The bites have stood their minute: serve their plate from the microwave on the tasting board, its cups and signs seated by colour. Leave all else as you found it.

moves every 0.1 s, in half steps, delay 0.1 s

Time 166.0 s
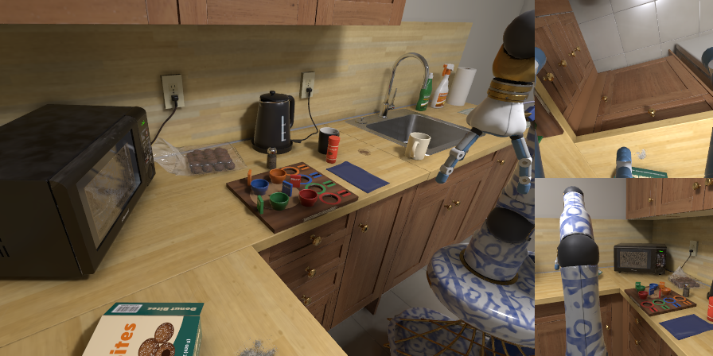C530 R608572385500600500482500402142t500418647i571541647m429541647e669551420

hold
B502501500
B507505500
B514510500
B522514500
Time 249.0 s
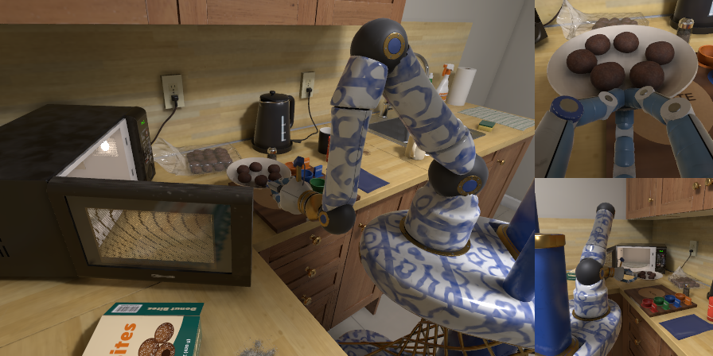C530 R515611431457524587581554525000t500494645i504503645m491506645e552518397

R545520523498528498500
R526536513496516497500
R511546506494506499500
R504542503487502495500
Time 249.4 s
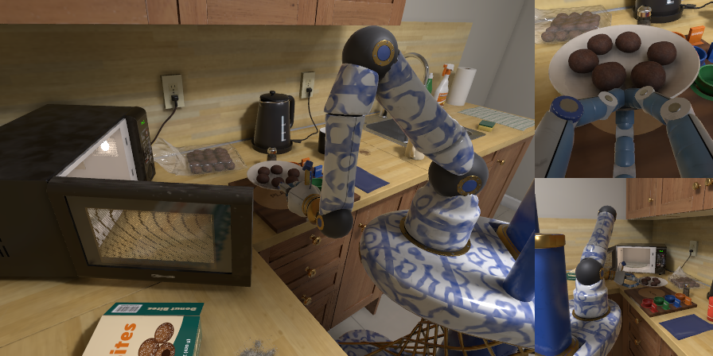C530 R521619435469527591584553513000t500495645i504503645m491506645e547522398

R502532502481500492500
R502522502473500491500
R499518504467500490500
R499514504465500490500
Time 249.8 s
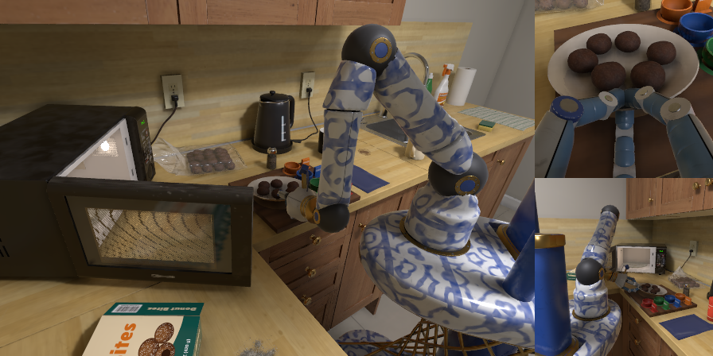C530 R521625435472547584588548503000t500495645i504503645m491506645e552518404

R499512504463500489500
R499512504463500489500
R499512504466498488500t500521485i473484475m528483476
R499506504476494487500t500508496i489494493m511494494
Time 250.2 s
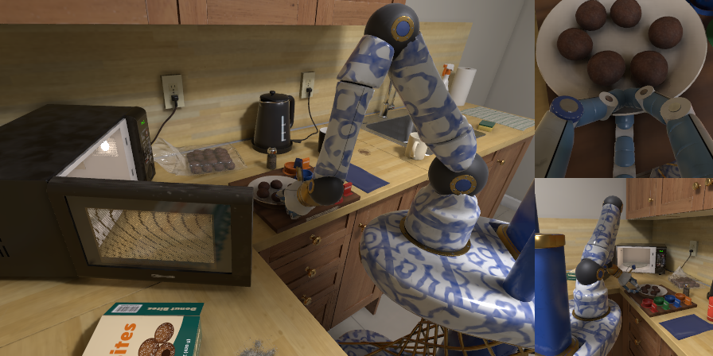C530 R521629436477569569592539492000t500495644i505502645m491506646e562510410

R500500502486492489500t500499500i499501500m500500499
R500498500491496492500t500499500i500501500m500500499
R500496500491498494500t500499500i501501500m500500499
R500494500491500496500t500499499i501501499m499500499
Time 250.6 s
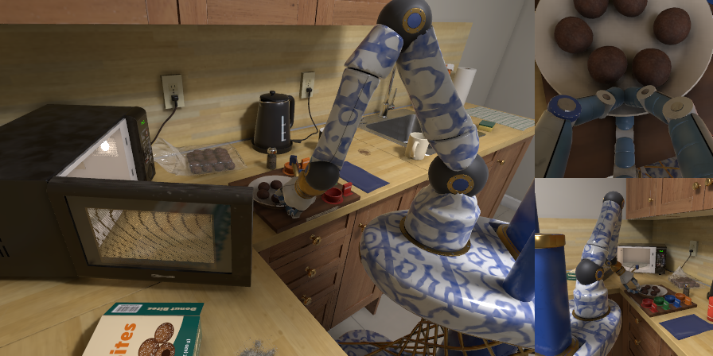C530 R521629436479576561594532492004t500492645i507504646m488508647e567508412

R502494498492500499500t500495500i505503500m496502499
R503492496494500499500t500489500i511506500m491504499
R503490496t500489501m491504499
R501488492t500492501m492503499
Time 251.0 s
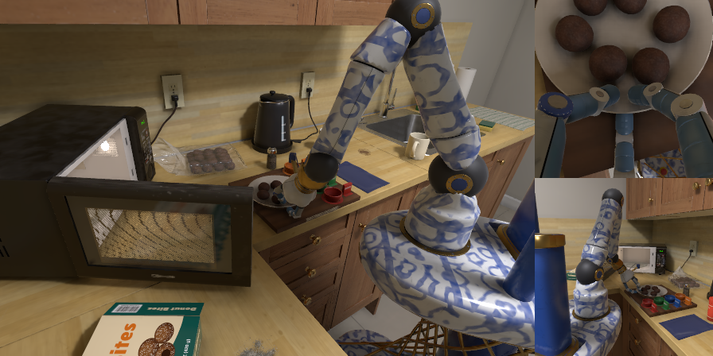C530 R522627435480579558595531491022t500483645i515509646m480511646e570506411

R502488488i504502501m498501501
R503492492m502499501
R502498498m504498501
Rm504498500
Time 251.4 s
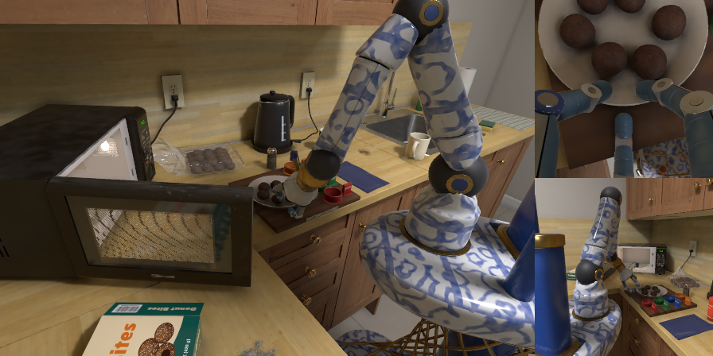C530 R522626433480579558595531491028t500479646i518511647m479512647e572505410

hold
R500496498
R505480487
R505462472502498500500t500502500i498499500m502499500
